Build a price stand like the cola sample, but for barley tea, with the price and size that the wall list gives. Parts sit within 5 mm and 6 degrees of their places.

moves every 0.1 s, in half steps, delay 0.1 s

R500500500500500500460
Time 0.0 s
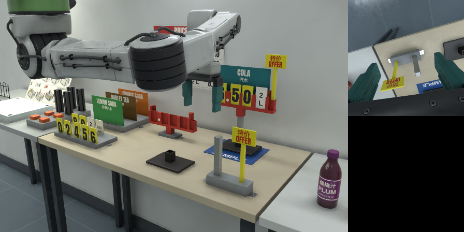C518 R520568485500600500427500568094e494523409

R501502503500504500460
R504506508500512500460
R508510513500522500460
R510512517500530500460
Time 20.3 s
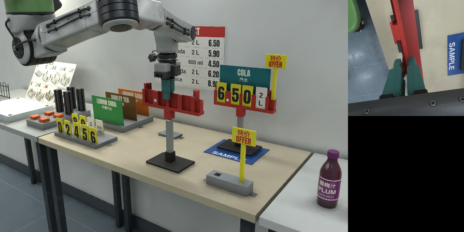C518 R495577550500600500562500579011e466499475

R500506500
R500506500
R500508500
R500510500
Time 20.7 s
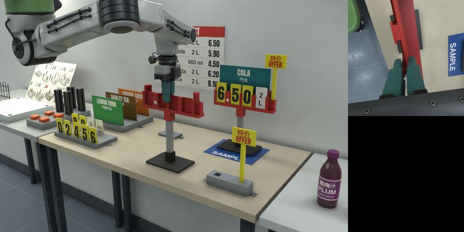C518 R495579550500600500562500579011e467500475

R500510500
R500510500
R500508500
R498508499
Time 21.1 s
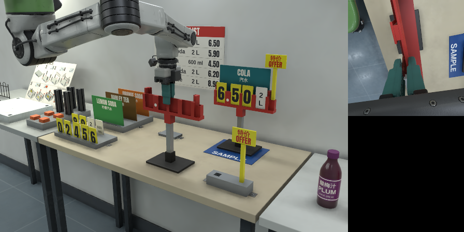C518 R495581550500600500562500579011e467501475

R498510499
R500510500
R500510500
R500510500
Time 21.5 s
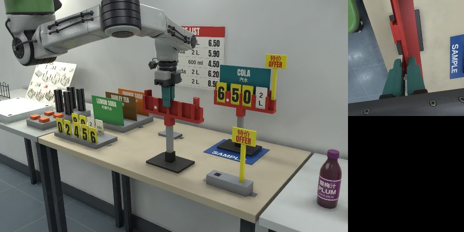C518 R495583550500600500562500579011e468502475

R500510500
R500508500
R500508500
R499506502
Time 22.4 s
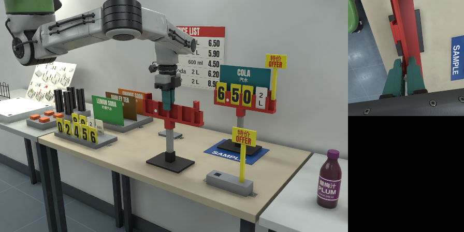C518 R495587550500600500562500579011e469504475

hold
R500502500
hold
hold
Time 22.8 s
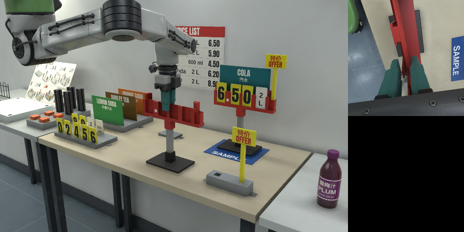C518 R495587550500600501562500579024e468505475

hold
hold
R500490500
R500472500
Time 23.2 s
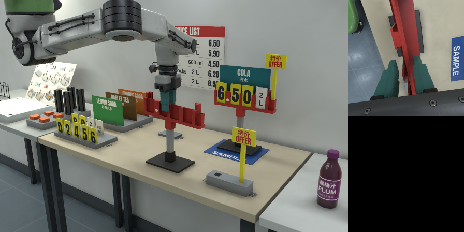C518 R495587550500600501562500579028e468505475

R499448502
R497422505
R487412515
R470418540e504476519
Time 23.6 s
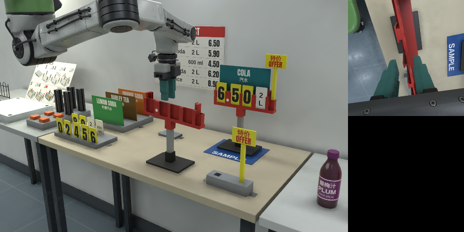C518 R495574551500600501562500579028e467499475

R454442563e518490537
R444478578e528494554
R439506584498498499500
R436524585
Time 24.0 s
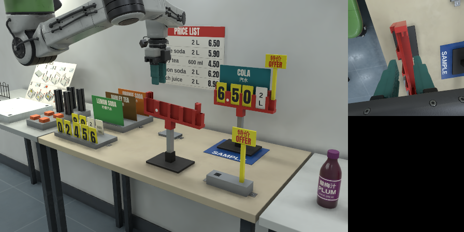C518 R487565562500600501562500579028e469495481

R433530583
R431532581
R431532579502500501500
R430530576
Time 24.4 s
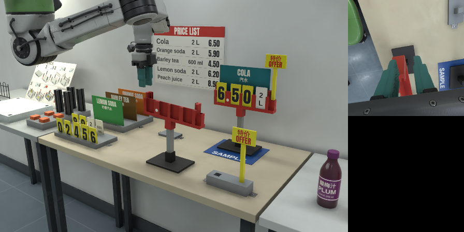C518 R471571582500600500561500579028e476496499

R427530574
R423532573
R420532569
R420532566
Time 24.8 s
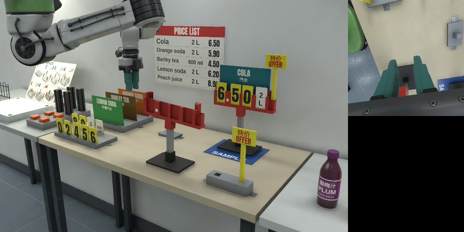C518 R455578597500600500561500579028e481498519

R418530565
R418532562
R415532560500498500500
R413530559
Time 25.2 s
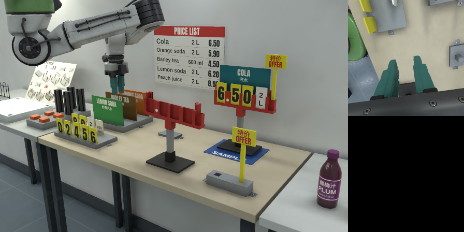C518 R438585611500600500561500579028e480502541

R411532558
R414536554
R421548550
R437568539
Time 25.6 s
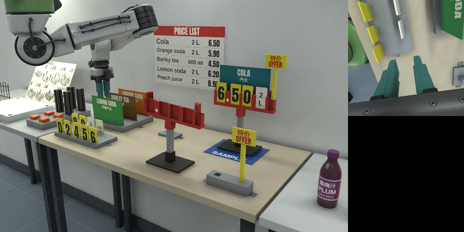C518 R419593623500600500561500580028e474507563

R458588525
R479596512
R492592504
R500578500
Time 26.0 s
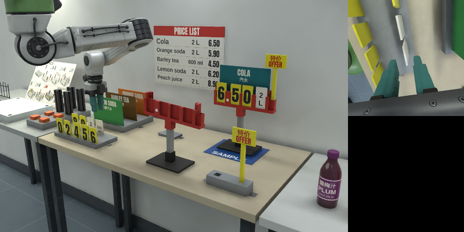C518 R412611628500600500561500580028e468519576

R501562498
R501548498
R500532500
R500514500
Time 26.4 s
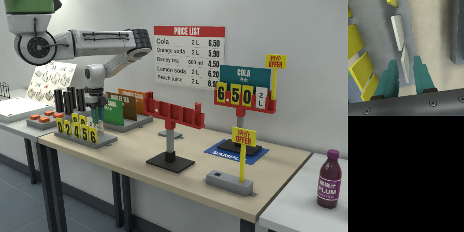C518 R412623627500600500561500580028e467528578

hold
R500500500
hold
R500500500500500500472
R500498500
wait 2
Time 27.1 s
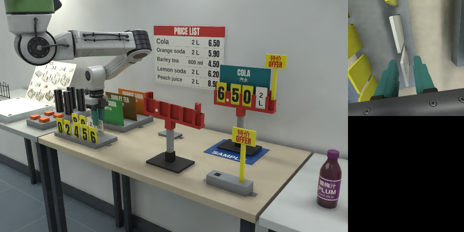C518 R412625628500600500560500580028e467529578

hold
hold
hold
hold
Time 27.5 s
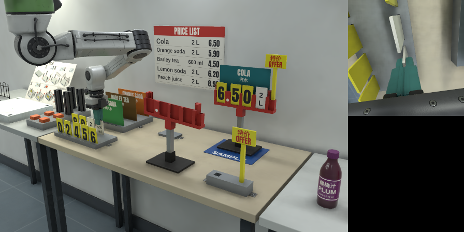C518 R412625628500600500560500580003e467529578

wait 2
R500490500
R500470500
R500444500
R502418497
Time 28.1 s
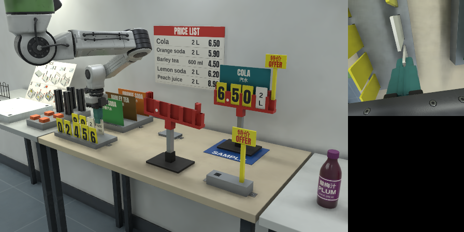C518 R412623628500600500561500580003e467528578

R505398493
R508390491
R515388489
R524390480
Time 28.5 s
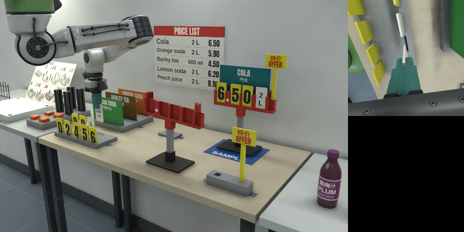C518 R413603627500600501560500580003e469515573

R531394473
R540400467
R549406461
R557414452
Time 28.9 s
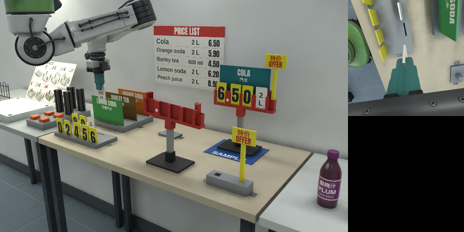C518 R418583622500600500560500580003e473501562

R565424448e527486405
R572434443501500503500e529504396
R578444437e522498388
R580454431e512492389
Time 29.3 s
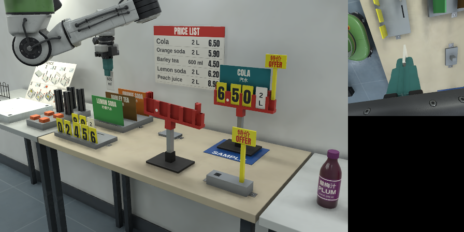C518 R433564611499600501560500580003e478496541

R582466431500502500500
R583474429
R585480427500500500500
R585484427502500501500
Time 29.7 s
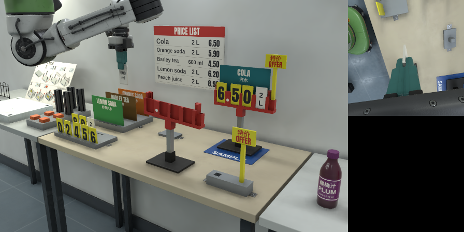C518 R450556596498600501561500579003e479495518

R586488426
R585488423
R584488422
R582488423500500500500
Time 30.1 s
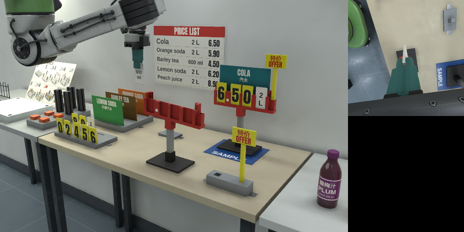C518 R468553580498600502561500579003e476498496

R581486422
R581488422499500502500e469492439
R582488421e469490447
R580488419500502500500e473500452
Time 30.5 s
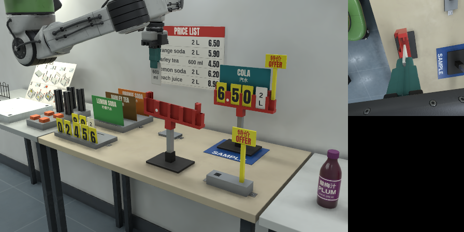C518 R485550564497600503561500579003e471500482

R580488419e478510458
R580486419500500500500e481506467
R575498423
R566526434500500500500
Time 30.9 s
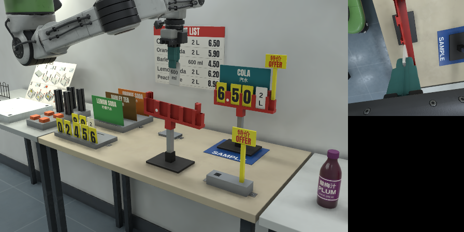C518 R503547546496600503562500579003e466501473

R549552451
R524566475500500500500
R507564493
R500550500
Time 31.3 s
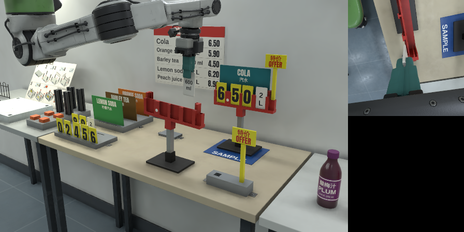C518 R513556536495600503562500579003e465507469

R499532502
hold
hold
R500498500
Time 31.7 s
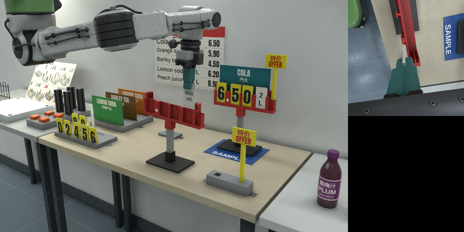C518 R513564536496600503561500579003e466511469

hold
R500500500
R498504499
R498508499
R500508500
R499508502
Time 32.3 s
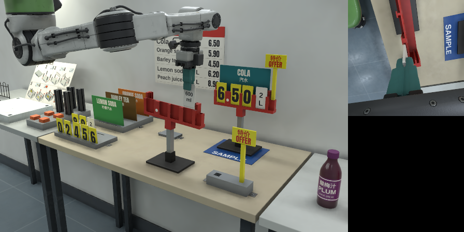C518 R513565536496600503561500579003e465512468

R499508502
R497510501
R498510499
R500510500
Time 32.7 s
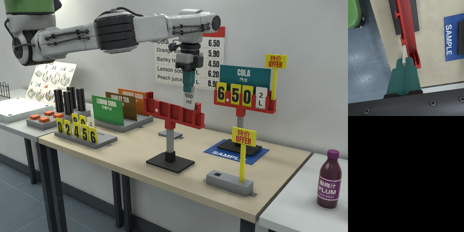C518 R513567536496600503561500579003e466513468

R500510500
R499510502
R498510499
R500510500
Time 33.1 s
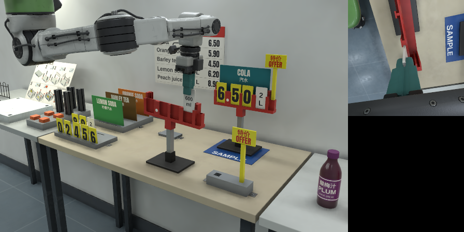C518 R513569536496600503562500579003e466514468

R500510500
R499510502
R497510501
R499510502
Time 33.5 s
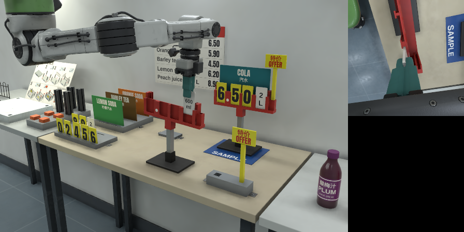C518 R513571536496600503561500579003e466515468

R500510500
R500510500
R498510499
R498512499
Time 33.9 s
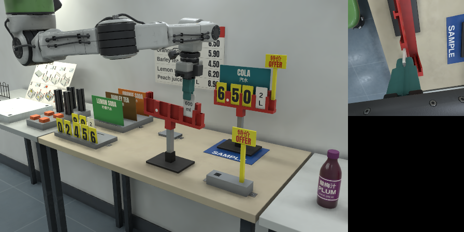C518 R513574536496600503561500579003e466516468

R500512500
R500510500
R499508502
R499510502
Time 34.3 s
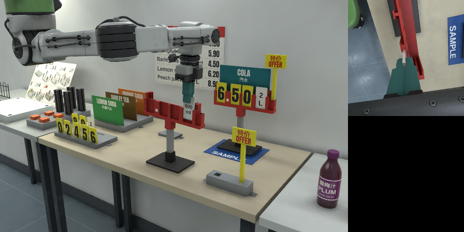C518 R513577536496600503561500579003e466518468

R500510500
R500510500
R498506499
R499504502
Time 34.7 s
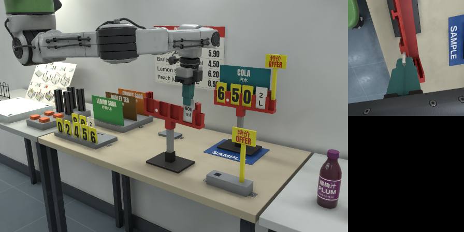C518 R513579536496600503561500579003e466519468

R500502500
hold
hold
R497502501502500501525
hold
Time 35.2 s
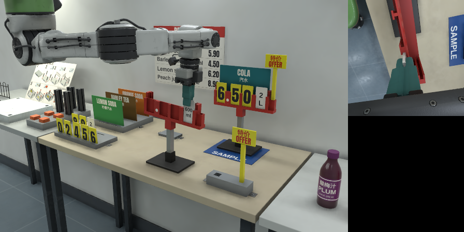C518 R513579536496600503562500579003e466519468

R500502500500500500500
hold
hold
hold
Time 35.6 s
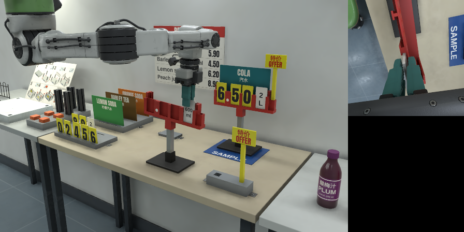C518 R513579536496600503561500579015e466519468

hold
hold
R498496499
R498480499
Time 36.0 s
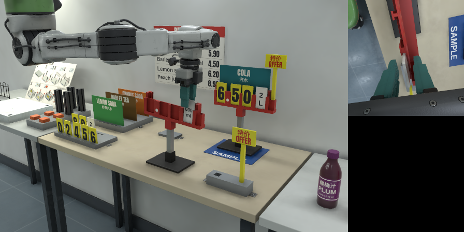C518 R513579536496600503562500579028e466519468

R499460502
R495434507
R489416516
R470426540
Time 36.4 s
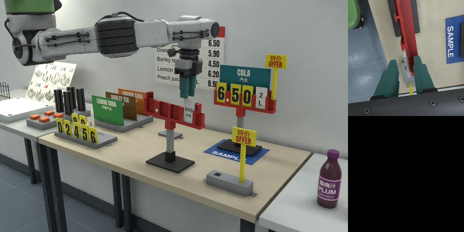C518 R512569537496600503562500579028e466515468

R449452567
R436484585
R430508590
R428520589498500499500
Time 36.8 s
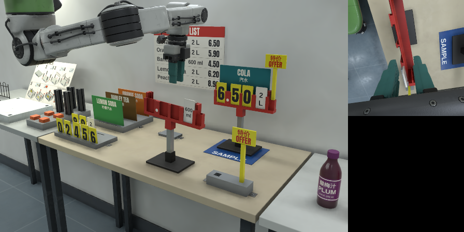C518 R501561552496600503562500579028e468508473

R428522586
R428522586
R426522585
R424522581
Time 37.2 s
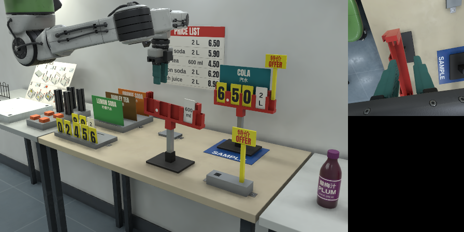C518 R486566570497600502562500579028e475508485

R424522578500500500500
R422522577
R420520576
R418520572
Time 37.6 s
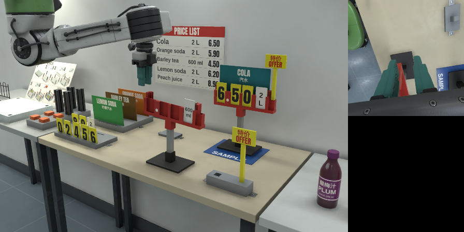C518 R469571587497600502562500579028e480509501

R416522568498500499500
R414522564
R412520563501498498500
R410520559
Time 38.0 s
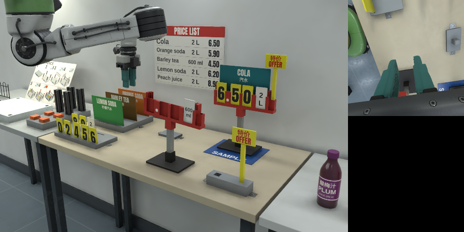C518 R451576601498600501562501579028e483509521

R408522555500500500500
R405522553
R404522550
R402520546500500500500
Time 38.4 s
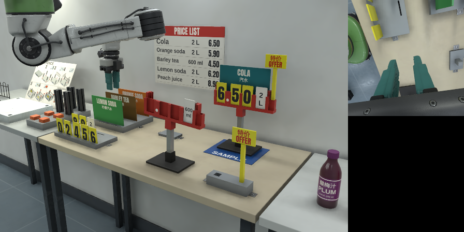C518 R432580613498600501561500579028e481510543

R399520544
R397522543
R397522540501500498500
R396520535
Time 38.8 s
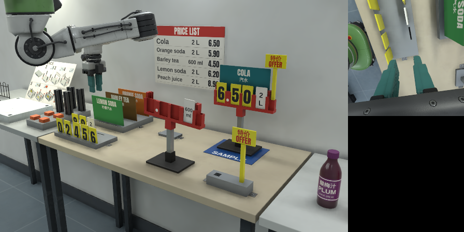C518 R410585622498600501561500579028e474513565

R394520534
R394522533500500500500
R392522532498498499500
R392524530
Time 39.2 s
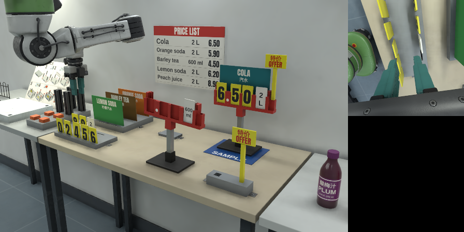C518 R388590630499600501561500579028e460516585

R393528528
R408548524
R429572519
R459590510
